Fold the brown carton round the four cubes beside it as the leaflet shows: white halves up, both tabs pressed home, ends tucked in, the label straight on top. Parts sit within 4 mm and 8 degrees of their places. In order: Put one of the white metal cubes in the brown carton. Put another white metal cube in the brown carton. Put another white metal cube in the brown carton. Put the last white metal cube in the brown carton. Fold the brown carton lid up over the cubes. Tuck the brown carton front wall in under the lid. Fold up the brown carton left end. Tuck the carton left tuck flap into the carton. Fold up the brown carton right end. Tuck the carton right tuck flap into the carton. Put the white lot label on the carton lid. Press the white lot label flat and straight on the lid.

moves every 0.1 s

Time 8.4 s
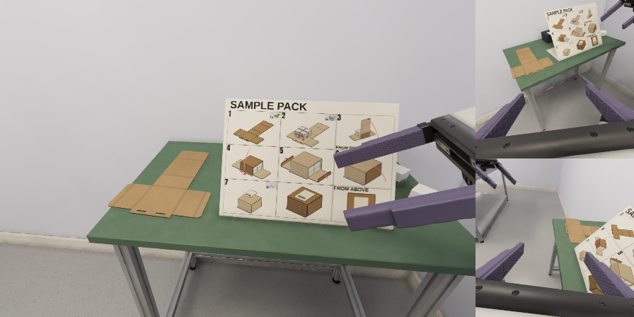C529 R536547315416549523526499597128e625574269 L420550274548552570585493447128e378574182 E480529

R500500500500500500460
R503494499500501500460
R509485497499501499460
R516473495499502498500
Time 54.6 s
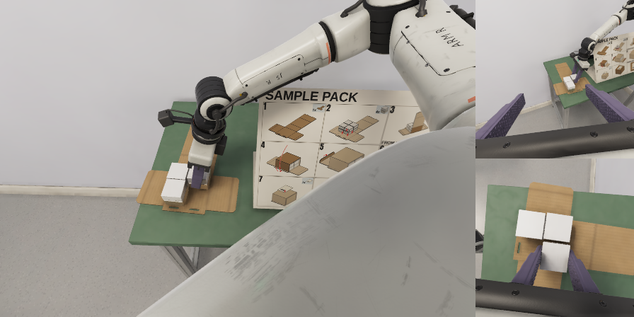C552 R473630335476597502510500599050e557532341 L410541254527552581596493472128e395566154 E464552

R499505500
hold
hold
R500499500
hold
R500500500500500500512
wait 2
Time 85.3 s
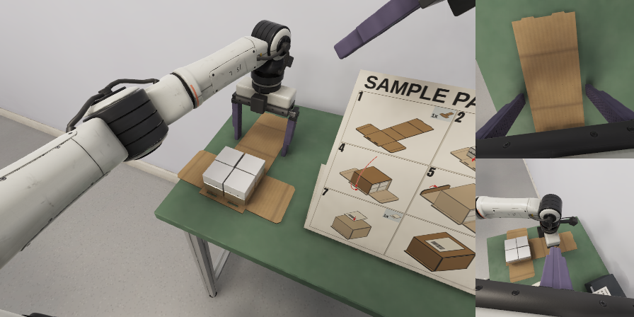C546 R541536345459577549577500564000e614503254 L515607366500600500588500453128e462549313 E514546

L500502500500500500476
hold
hold
hold
hold
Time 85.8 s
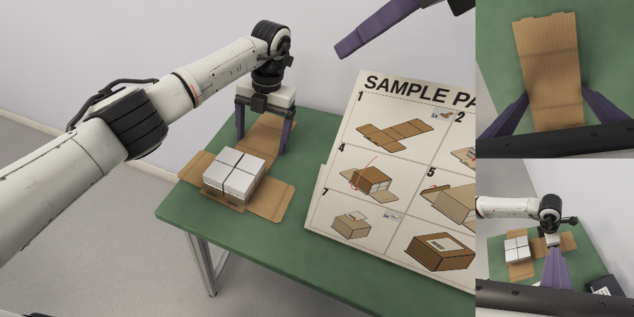C546 R541536345459577549577500564000e614503254 L515607366500600500588500453111e462549313 E514546

hold
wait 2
L500499500503500499500
L500496500506500497500
L499492499510500495500
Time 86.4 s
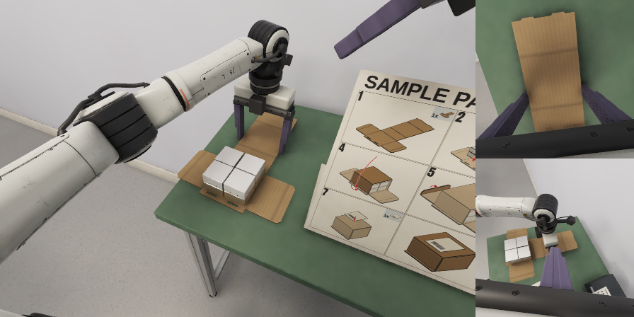C546 R541536345458577549577500564000e614503254 L515605366504600507588500453111e458551314 E514546

L499488499512500493500
L498486498514500493500
L498485497515500492500
L498486496516500492500e468515496
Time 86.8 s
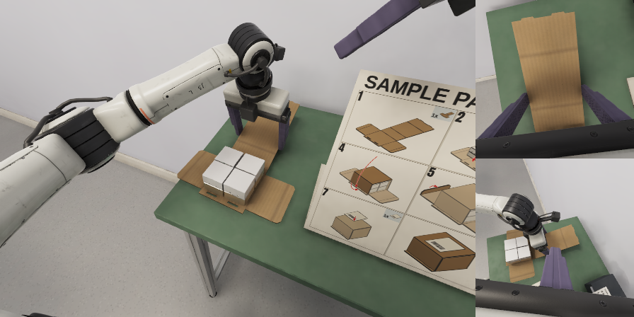C546 R541536345458577549577500564000e614503254 L515600365516594530589500454111e441557314 E514546

L498486495516500492500e470515494
L497486493516500492500e471513493
R500501501 L497486492516501492500
R498503506 L496487492515501492500
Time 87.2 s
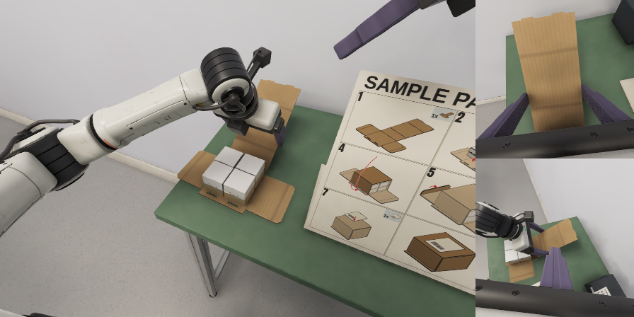C546 R541536345458577549577501564000e614503254 L513595363527582550589500454111e427564311 E514546

R495506514 L496488491515500492500
R492510524 L495489491516500492500
R489513531 L495490491515500492500
R488515535 L496493492511500495500
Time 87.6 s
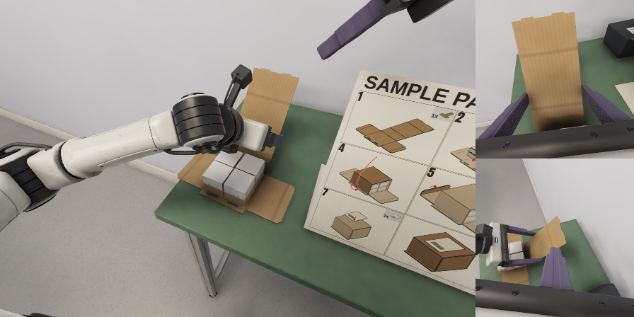C546 R537541354458577549577501564000e608505262 L511590359536563569589500454111e416570305 E514546

R489515535 L498495494507501497500
R489515535
R488515534
R488516532
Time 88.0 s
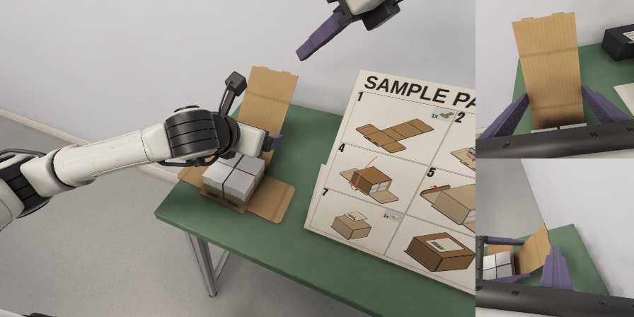C546 R531548371458577548576501564000e597509273 L511588358538558572588500453111e413571303 E514546

R488518528
R488520523
R488522519
R488523517
